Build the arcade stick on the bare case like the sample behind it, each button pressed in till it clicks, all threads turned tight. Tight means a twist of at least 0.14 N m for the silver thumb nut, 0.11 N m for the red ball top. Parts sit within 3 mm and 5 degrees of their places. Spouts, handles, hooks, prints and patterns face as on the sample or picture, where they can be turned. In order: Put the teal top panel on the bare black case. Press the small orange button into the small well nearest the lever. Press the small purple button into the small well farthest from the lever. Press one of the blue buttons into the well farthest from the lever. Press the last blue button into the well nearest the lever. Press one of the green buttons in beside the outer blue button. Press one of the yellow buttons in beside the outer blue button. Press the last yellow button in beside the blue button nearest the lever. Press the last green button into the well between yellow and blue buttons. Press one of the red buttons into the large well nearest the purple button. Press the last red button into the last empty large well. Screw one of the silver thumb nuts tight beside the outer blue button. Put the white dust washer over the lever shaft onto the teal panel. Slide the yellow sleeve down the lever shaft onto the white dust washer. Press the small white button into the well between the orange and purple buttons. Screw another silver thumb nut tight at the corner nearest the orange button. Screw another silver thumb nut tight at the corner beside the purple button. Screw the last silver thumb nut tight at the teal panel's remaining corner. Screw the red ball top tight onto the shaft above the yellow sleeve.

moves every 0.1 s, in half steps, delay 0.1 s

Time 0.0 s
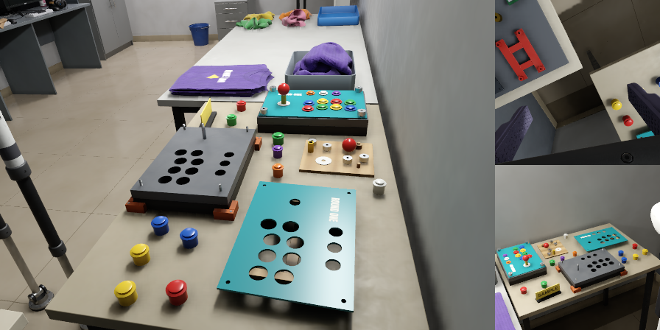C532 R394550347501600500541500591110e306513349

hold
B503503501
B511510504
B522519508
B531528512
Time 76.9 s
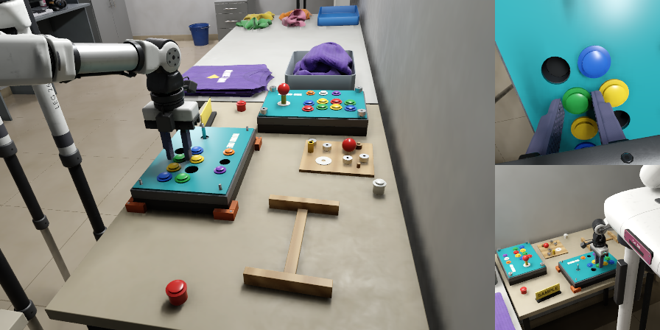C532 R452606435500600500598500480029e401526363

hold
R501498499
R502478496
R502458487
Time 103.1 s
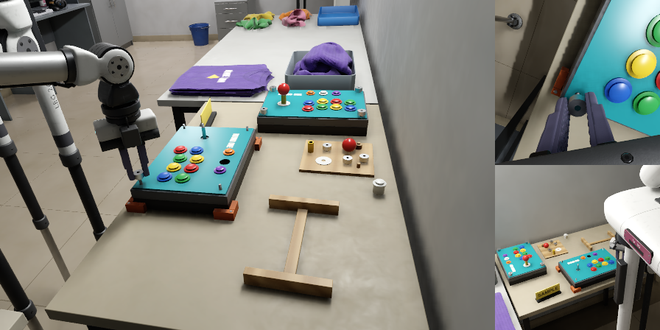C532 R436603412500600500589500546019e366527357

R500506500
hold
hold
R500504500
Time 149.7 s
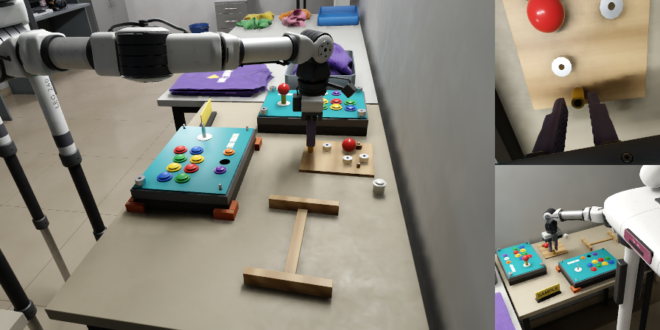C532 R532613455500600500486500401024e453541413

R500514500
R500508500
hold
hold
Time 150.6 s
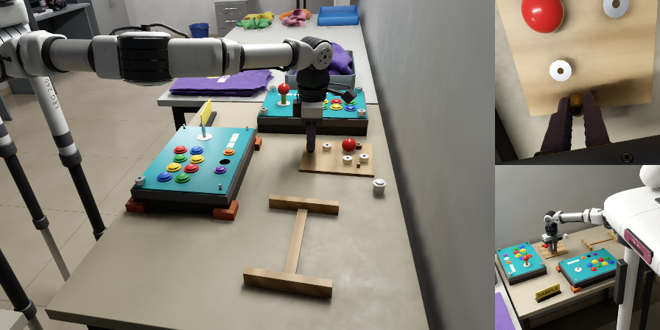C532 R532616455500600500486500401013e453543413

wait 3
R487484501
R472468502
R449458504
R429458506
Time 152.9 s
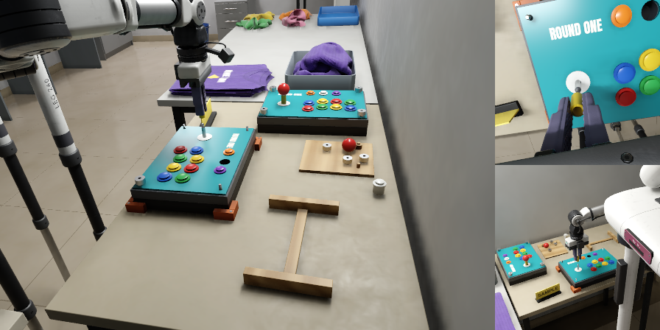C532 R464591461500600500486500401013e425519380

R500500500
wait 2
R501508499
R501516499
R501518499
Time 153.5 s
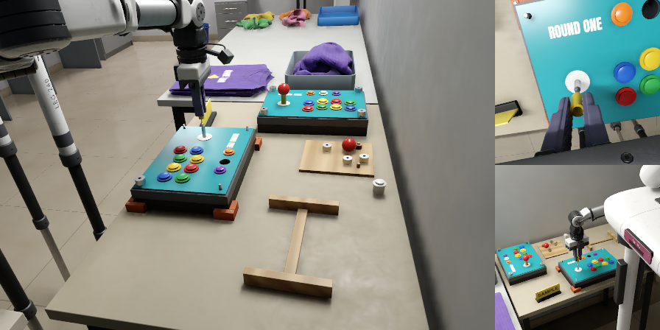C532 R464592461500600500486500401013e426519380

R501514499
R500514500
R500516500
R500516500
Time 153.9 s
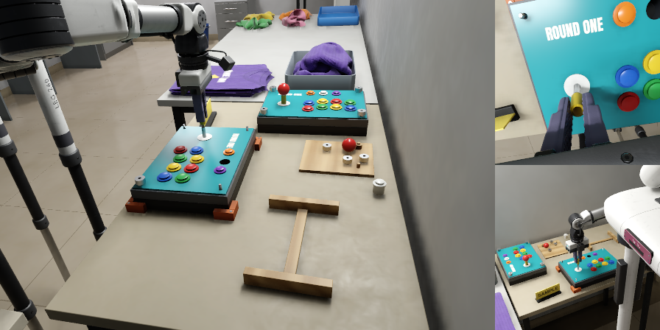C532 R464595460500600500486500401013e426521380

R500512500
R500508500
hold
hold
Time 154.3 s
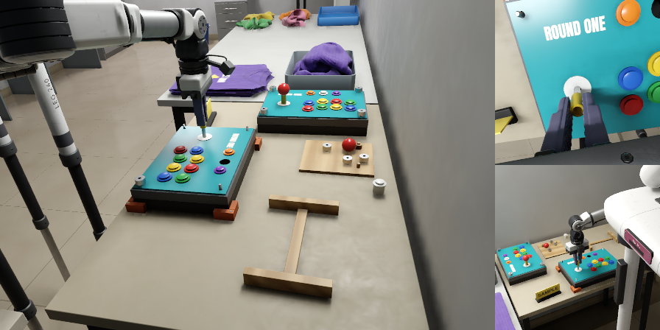C532 R464598461500600501486500401013e427522380

hold
R500508500
R500518500
R500524500
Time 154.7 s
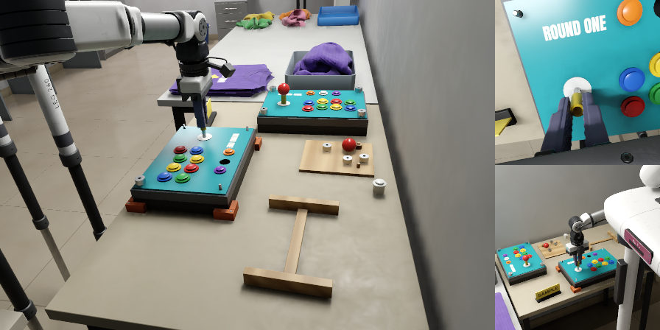C532 R464599461500600500486500401013e427522380

R500524500
R500518500
R501512499
hold
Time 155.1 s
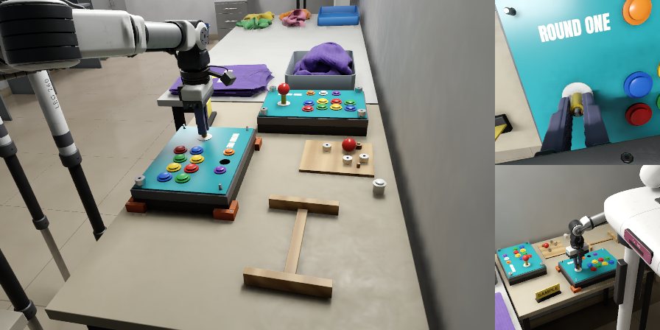C532 R464604461500600500486500401013e428524380

hold
R500502500
hold
R500502500499500499510
R500502500500500500509
hold
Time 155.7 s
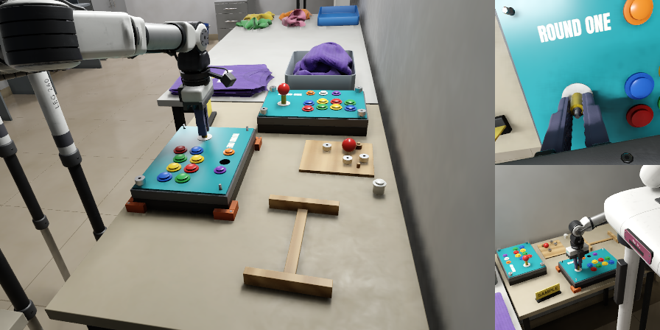C532 R464604461500600500486500401013e428525380

hold
hold
R500500500
R500494500
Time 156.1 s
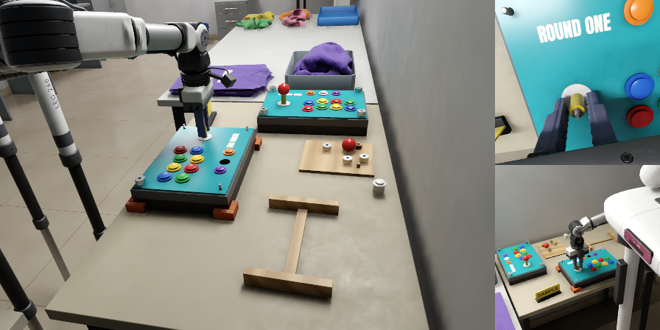C532 R464605461500600501486500401022e428525380

R500476500
R500454500
R500434500e489474500
R500424500e486468499
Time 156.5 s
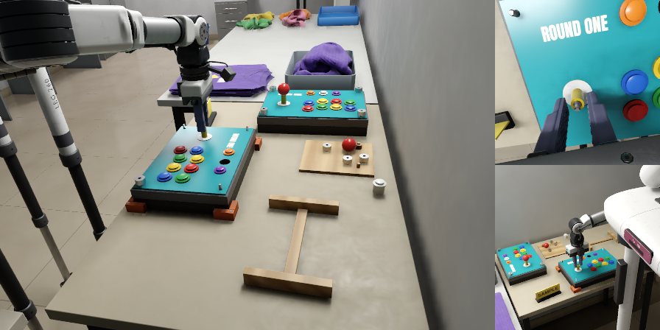C532 R464599461500600501486501401022e427522380

R500432500e489474500
R500450500e491476502
R500474500e496488501
hold
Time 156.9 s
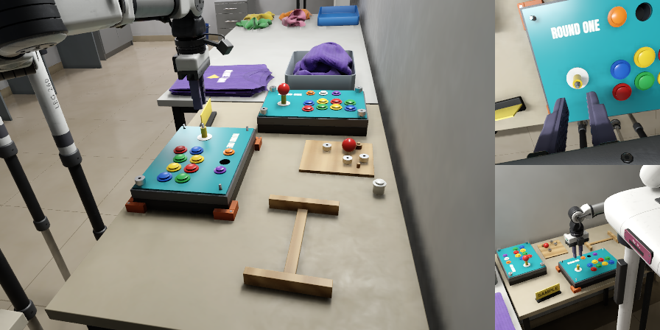C532 R464585461500600500486500401022e424516380

hold
hold
B501500500
B508496500
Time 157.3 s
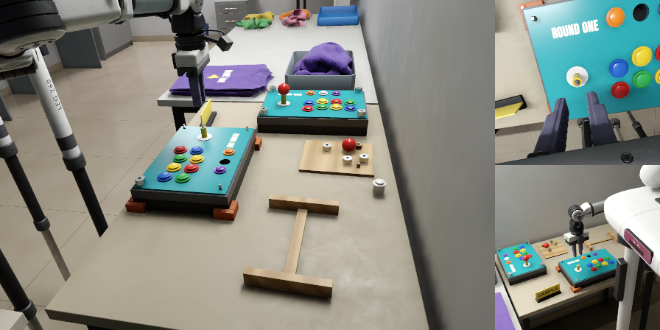C532 R464584461500600500486500401022e424516380

B521489501
B534482502
B544478502
B547476502
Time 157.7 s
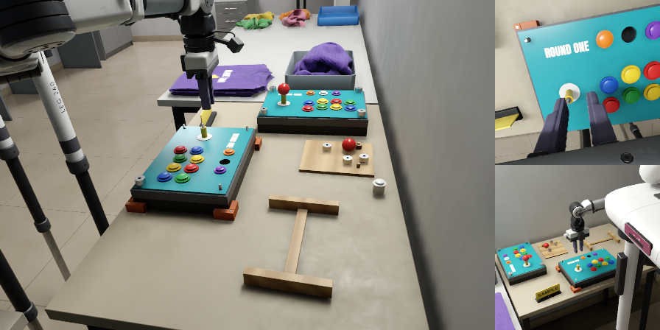C532 R472584452500600500487500401022e431516374

B545477502
B537481502
B524488501
B510495500
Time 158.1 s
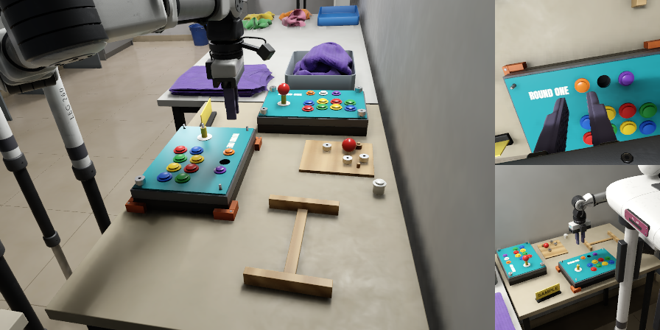C532 R486585438500600501487500401022e446516359

hold
hold
hold
hold
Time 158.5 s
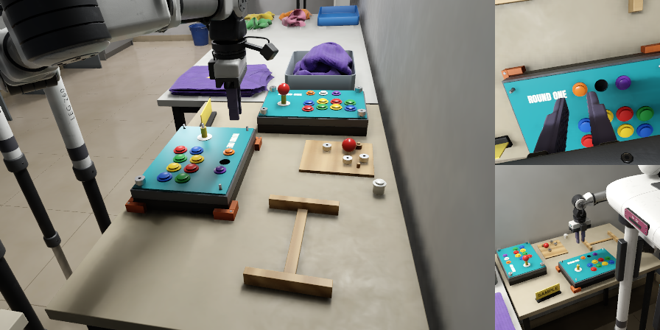C532 R487584438500600500487500401022e448516357

hold
hold
R513504496500488500500
R527506491500476500500
R530508488500470500500
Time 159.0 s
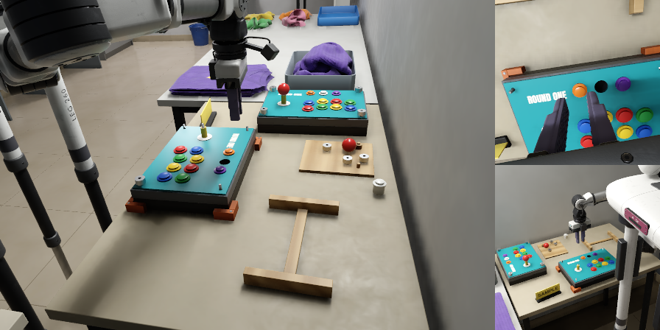C532 R488585437500600500491500400022e448517357

R530508488500466500500
R530508488500464500500
R530508488500464500500
R532508490500464500500
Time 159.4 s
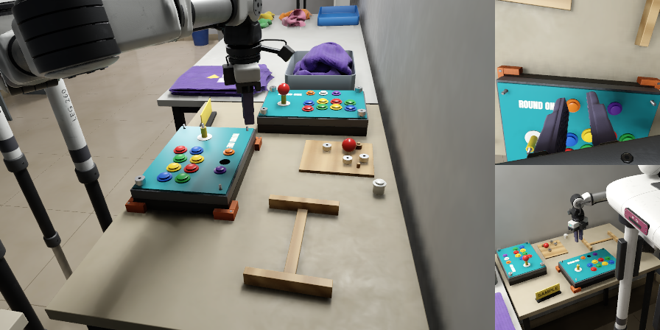C532 R495586435500600500516500401022e450520357

R532508490500464500500
R530506488500464500500
R530506488500464500500
R529508490500464500500
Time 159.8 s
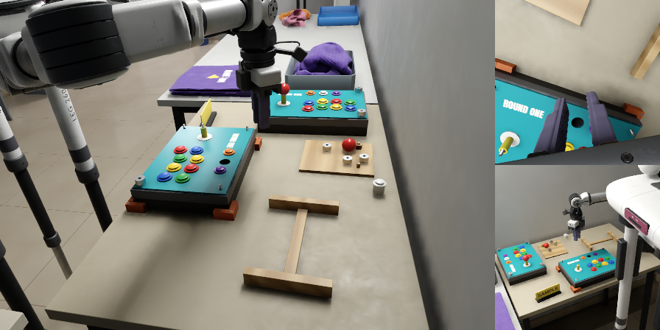C532 R501588432500600500542501409022e452524357

R529508490500464500500
R530508488500464500500
R532508490500464500500
R530508491500464500500
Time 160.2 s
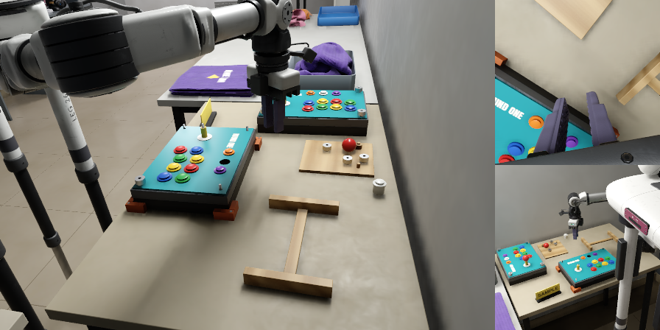C532 R508589430499600500565501424022e453527358

R530508488500464500500
R530506488500464500500
R529506490500464500500
R529508490500464500500
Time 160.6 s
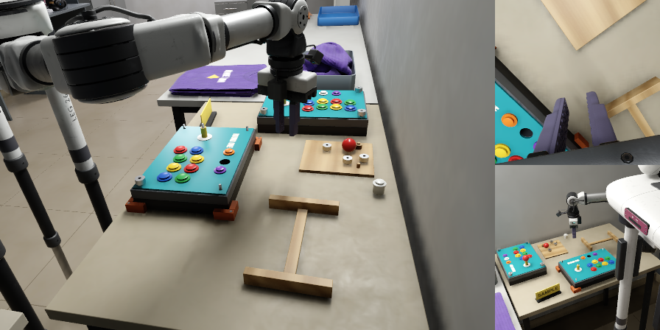C532 R515591428499600500583501444022e456529360

R530508488500464500500
R532508490500464500500
R532508490501464499500
R530508488501464499500
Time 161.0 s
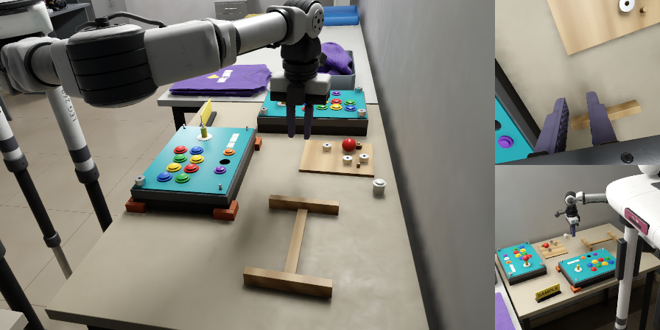C532 R521593426499600500595501469022e458532362

R529506490500464500500
R529506490500464500500
R532508490500464500500
R530508488500464500500
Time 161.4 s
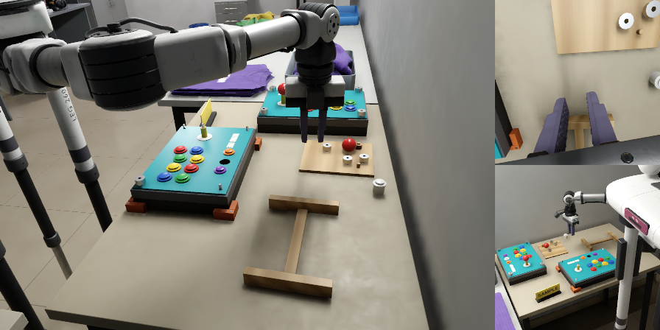C532 R528594423500600500600500496022e460534364

R530508488500464500500
R530508491500464500500
R530508491500464500500
R530508488500464500500
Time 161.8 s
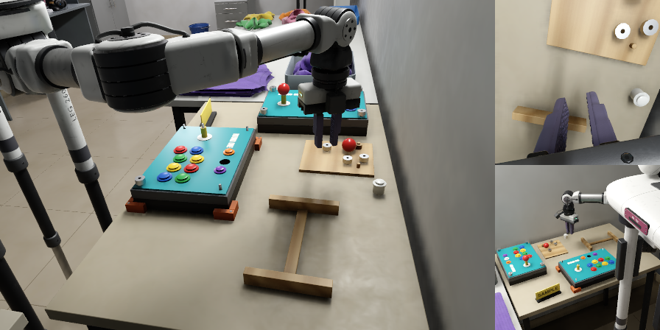C532 R535596421499600500597500524022e463535367

R530506488500464500500
R530506488500464500500
R529508490500464500500
R529508490500464500500
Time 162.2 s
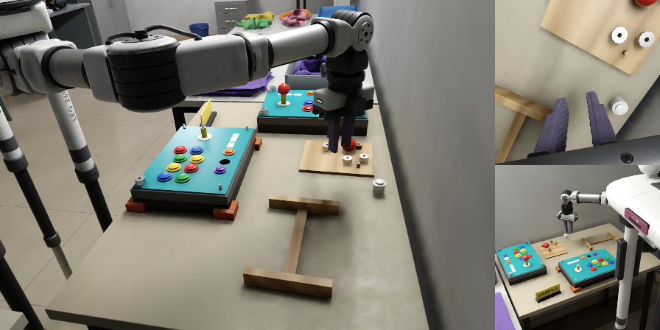C532 R542597419499600500587501549022e466537370

R530508488501464499500
R532508490501464499500
R530510488500464500500
R529510490500464500500
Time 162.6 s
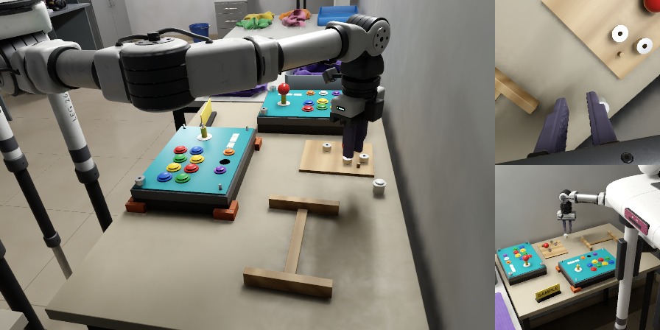C532 R548599416500600501571500571022e468539374

R529510490500464500500
R530510491500464500500
R529510490500464500500
R527512491500462500500
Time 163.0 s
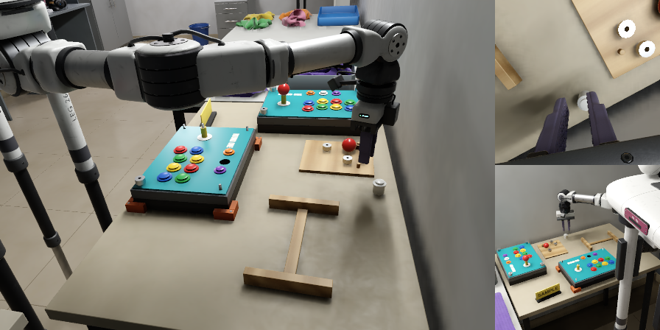C532 R555601414499600500549500587022e472541380

R526516493500466500500
R519516494499478499500
R513514496
R507508496
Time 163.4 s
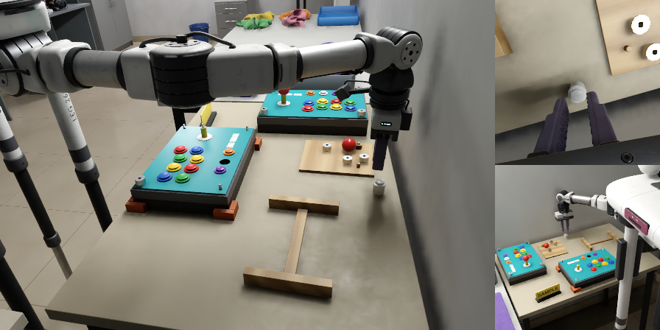C532 R560605412499600500527500596022e474543385

hold
hold
hold
R501516499
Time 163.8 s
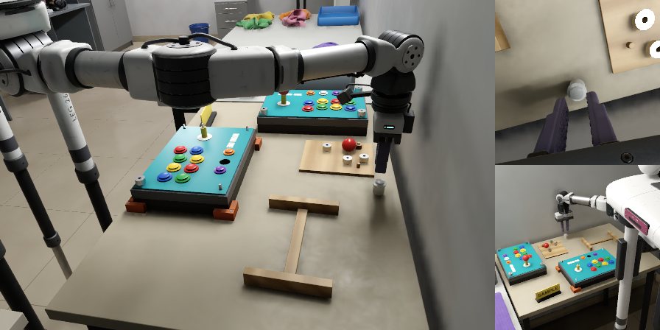C532 R561606412500600499527501596022e475543386

R503530497
R501534499
R500528500
R500520500
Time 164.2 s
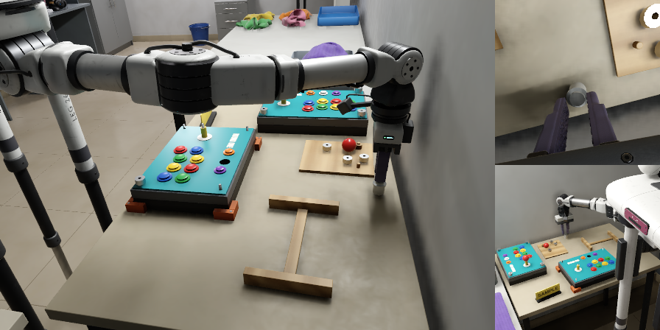C532 R561611412500600499527501596022e475546387

R500514500
hold
hold
R500500500500500500478
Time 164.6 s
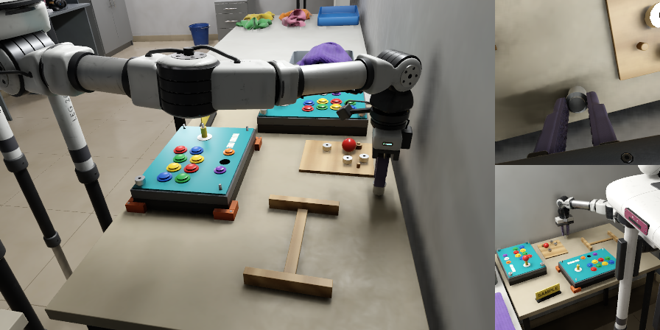C532 R561614412500600499527501596022e475547387

hold
hold
hold
hold
hold
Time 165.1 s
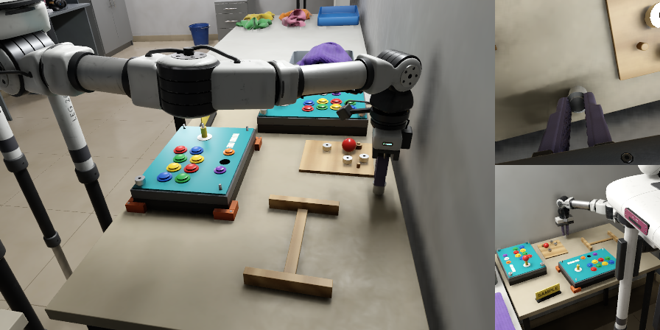C532 R561614412500600499527501596016e475547387

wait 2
R486484502500502500500
R469470507500504500500
R444464510501506499500
R424468515501508501500
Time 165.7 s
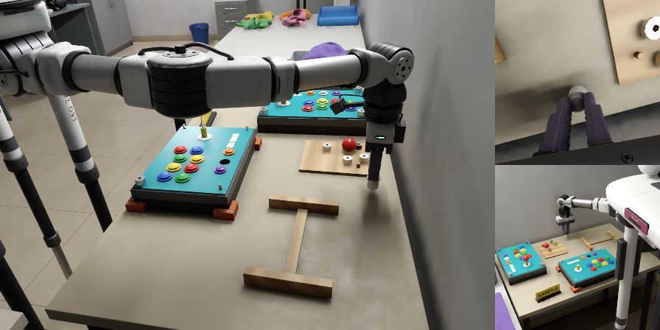C532 R557610413500600499529500596016e473545383

R411472519501510501500e458490430
R404474523501510501500e452488433
R400478521500510500500e452482439
R399478520500512500500e457484447
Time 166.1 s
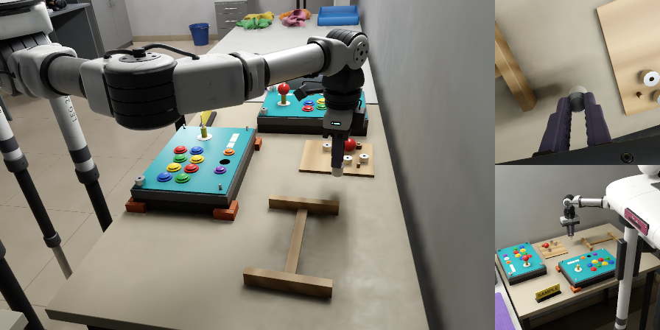C532 R537604417501600500535500594016e464542367

R400478521501512501500
R401478523501510501500
R400480521500510503500
R402478520500512503500
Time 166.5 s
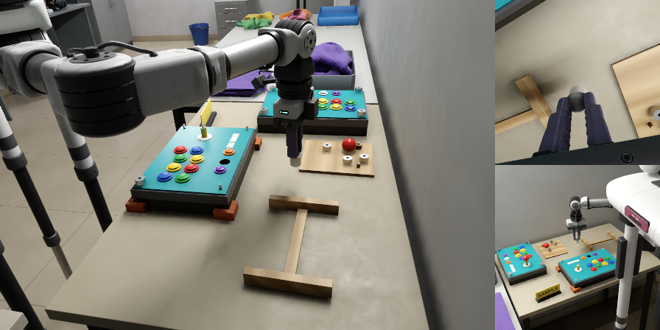C532 R515599422501600500543500590016e454538357

R403478522501512501500
R404480523500510500500
R413484520500508500500
R423488517501508501500
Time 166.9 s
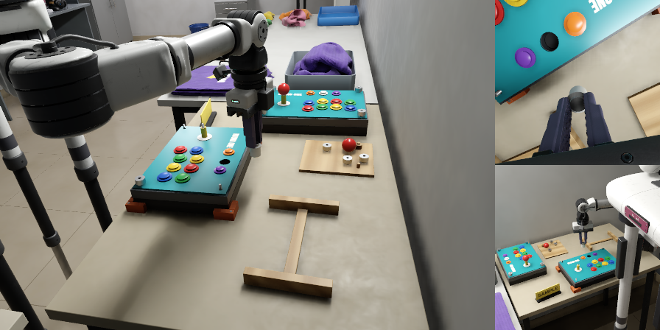C532 R494595426501600500550500587016e446535350

R437494514501508501500
R450500511
R467506509
R483508505
